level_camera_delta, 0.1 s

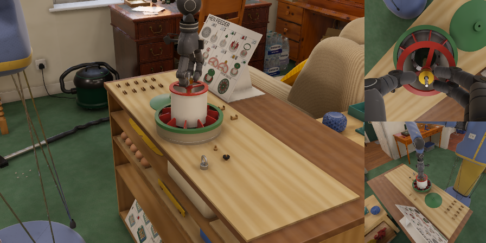R 19 519 1303, 0 100 1, 36 -1 93, 32, tips 0 -28 159, 15 26 160, -15 26 160. Base. Camera 706, 0 46 89, 100 1 0

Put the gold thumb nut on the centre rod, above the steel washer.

R499500501500452500499t500501500i500501501m500500500
